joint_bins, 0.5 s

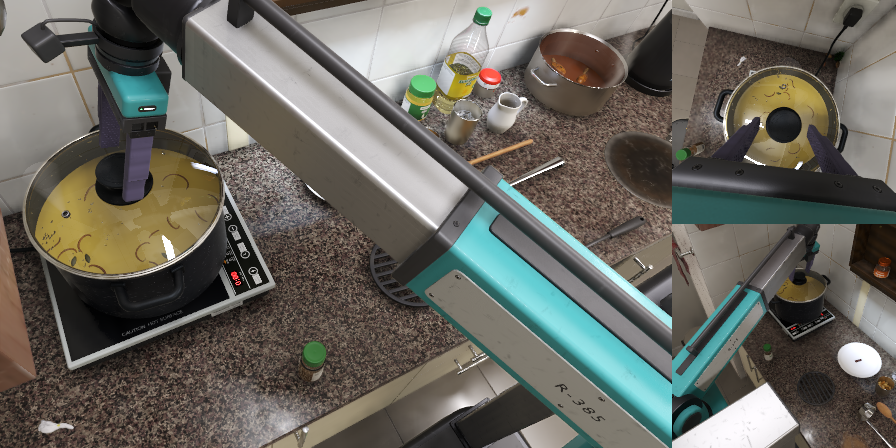R joints 67 101 250 14 -94 114, 411 -703 276, 27 -2 -96, 0 -100 2, 87. Torso joints 687. Camera 434 -224 807, -37 -42 -83, -85 51 12

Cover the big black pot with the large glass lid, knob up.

124 148 76 111 126 131 174 128
